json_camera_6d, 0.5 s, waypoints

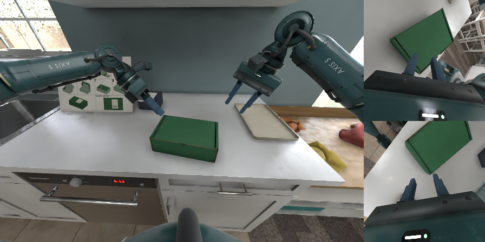R 178 -53 404, -33 71 62, -76 -59 27, 44. L -83 -35 437, 60 68 41, 43 16 -89, 34. Base. Head 2 37. Camera 1300, 0 -80 -60
{"right": {"position": [0.178, -0.053, 0.404], "rotation": [-0.561, 0.379, -0.736, -0.759, -0.591, 0.274], "gripper": 0.044}, "left": {"position": [-0.083, -0.035, 0.437], "rotation": [0.675, -0.712, 0.194, 0.428, 0.163, -0.889], "gripper": 0.034}, "base": [0.000, 0.000, 0.000], "head": [0.041, 0.645]}

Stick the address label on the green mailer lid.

{"right": {"position": [0.175, -0.059, 0.408], "rotation": [-0.536, 0.435, -0.723, -0.809, -0.510, 0.292], "gripper": 0.044}, "left": {"position": [-0.180, -0.083, 0.479], "rotation": [0.040, -0.795, 0.605, 0.572, -0.478, -0.666], "gripper": 0.034}, "base": [0.000, 0.000, 0.000], "head": [0.040, 0.645]}
